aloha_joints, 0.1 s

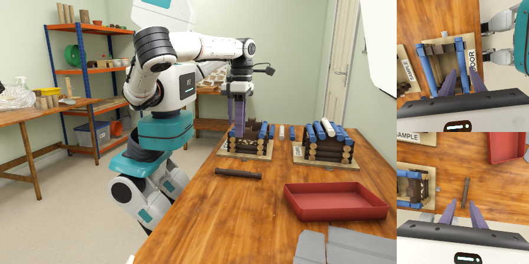R joints 130 48 -112 113 -62 88 -118, 389 -207 158, 0 0 -100, -3 -100 0, 40. L joints 120 25 -101 116 115 -80 -5, 341 56 120, 0 0 -100, -100 3 0, 40. Torso joints 215. Base. Camera 489 -1011 404, -28 92 -29, 96 28 -2
[2.087, 0.429, -1.764, 2.021, 2.006, -1.403, -0.092, 0.31, 2.271, 0.834, -1.958, 1.977, -1.088, 1.540, -2.064, 0.31, 0.215, 0.000, 0.000, 0.000]

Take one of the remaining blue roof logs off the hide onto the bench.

[2.062, 0.425, -1.782, 2.035, 1.973, -1.380, -0.079, 0.15, 2.271, 0.834, -1.958, 1.977, -1.088, 1.540, -2.064, 0.31, 0.215, 0.000, 0.000, 0.000]
